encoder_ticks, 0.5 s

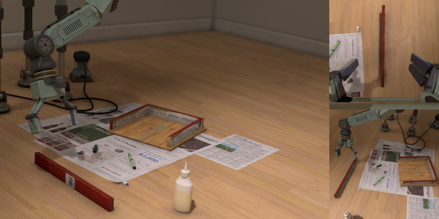R joints -12 61 107 81 -36 -68 93, 740 -286 155, 42 0 -91, 1 -100 0, 120. Torso joints 275. Camera 2016 -1131 741, -67 67 -32, 69 72 8
1906,2744,3264,2971,1633,1277,3102,120,275

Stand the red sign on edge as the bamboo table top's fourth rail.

1902,2752,3261,2986,1628,1267,3101,120,236
